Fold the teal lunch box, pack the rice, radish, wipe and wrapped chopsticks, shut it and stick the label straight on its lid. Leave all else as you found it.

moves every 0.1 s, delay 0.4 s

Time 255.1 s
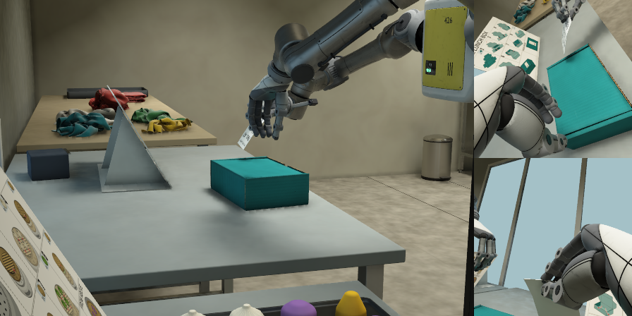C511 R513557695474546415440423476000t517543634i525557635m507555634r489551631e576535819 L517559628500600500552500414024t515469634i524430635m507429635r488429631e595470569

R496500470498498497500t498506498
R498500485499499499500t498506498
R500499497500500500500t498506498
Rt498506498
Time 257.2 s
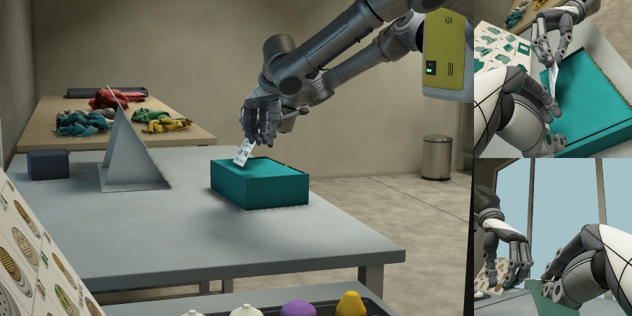C511 R510565667488543410437427473000t517543634i525557635m507555634r489551631e568550798 L512568637505600504541501409024t515469634i524430635m507429635r488429631e584482577

R510516503t498506498
R509515503t498506498
R507512503t498506498 L500499500
R505510502t498506498
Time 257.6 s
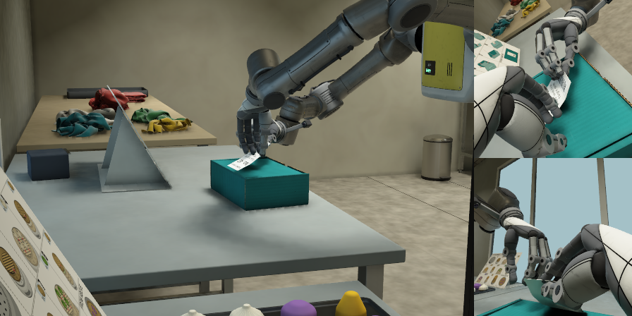C511 R513572669489543410437427473000t517543634i525557635m507555634r489551631e574557798 L510572642508600505536501407024t515469634i524430635m507429635r488429631e581485580

R503506502t498506498i500498499
R502502501t498506498
Rt498506498r500498499
Rt498506498
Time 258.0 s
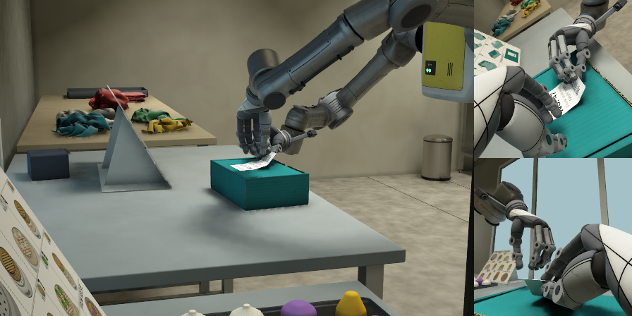C511 R517580670489543410437427473000t517543634i525556635m507555634r489551631e583566796 L510572642508600505536502407024t515469634i524430635m507429635r488429631e581485580

Rt498506498 L501500501
Rt498506498m499496498 L498502508
Rt498506498 L495505516
Rt498506498 L492508523
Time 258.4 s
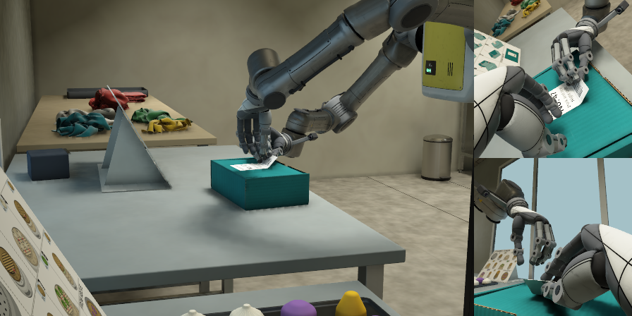C511 R517581670489543410437427473000t517543634i525556635m507555634r489553631e584567796 L510572642508600505536502407024t515469634i524430635m507429635r488429631e581485580

Rt498506498r500497499 L491509527
Rt498506498 L491509529
Rt498506498 L491510528
Rt498506498 L493510523
